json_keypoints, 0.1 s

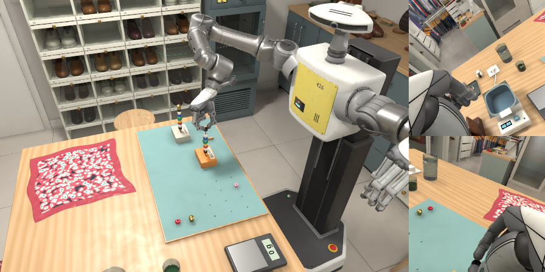R 527 -76 170, -3 34 -94, 100 7 0, 1, tips 18 38 123, 19 64 124, 7 48 70, -11 45 62. L 398 546 416, 0 0 -100, -100 0 0, 104, tips 9 10 133, 25 -112 135, 6 -113 135, -11 -113 131. Base. Camera 911 792 888, -31 -72 -62, -92 40 -1
{"right": {"points": [530.5, -117.2, 282.5, 516.6, -76.8, 169.9, 538.0, -75.2, 169.8], "thumb": [17.6, 38.2, 122.7], "index": [18.7, 63.7, 123.8], "middle": [7.3, 48.0, 69.5], "ring": [-11.4, 45.3, 62.3]}, "left": {"points": [398.4, 546.0, 535.9, 336.3, 545.8, 416.0, 460.0, 545.8, 415.7], "thumb": [8.8, 9.9, 133.1], "index": [24.9, -112.5, 134.8], "middle": [6.5, -112.6, 135.3], "ring": [-11.4, -113.3, 131.3]}, "base": [0.0, 0.0, 0.000]}

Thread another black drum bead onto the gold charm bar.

{"right": {"points": [530.3, -116.6, 279.7, 517.3, -76.2, 167.0, 537.2, -74.7, 167.0], "thumb": [17.6, 43.7, 120.9], "index": [19.5, 59.1, 121.6], "middle": [7.3, 48.1, 69.5]}, "left": {"points": [398.4, 546.2, 535.7, 336.3, 546.1, 415.8, 460.0, 546.1, 415.6]}, "base": [0.0, 0.1, 0.000]}
